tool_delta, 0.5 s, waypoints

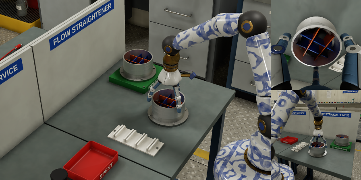R 130 1104 1472, -1 100 0, -52 -1 -85, 142, tips 0 -80 147, 68 41 147, -68 40 147. Base. Camera 1185, 0 58 81, 100 0 0

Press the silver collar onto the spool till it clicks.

R499500440t500498500i503500500m497501500 B500500500
